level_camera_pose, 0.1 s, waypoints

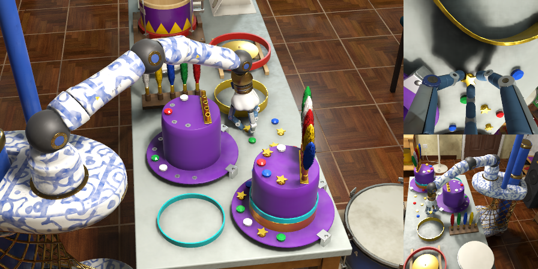R 127 1242 1542, 12 99 -2, 98 -13 -18, 26, tips 0 -22 146, 17 10 146, -18 11 146. Base. Camera 1260, -1 64 77, 100 2 0
R532811636512599498598487482026t500500500i500500500m500500500 B500500500

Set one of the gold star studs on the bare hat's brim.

R531807636513599497598487483011t500503499i496497499m503498499
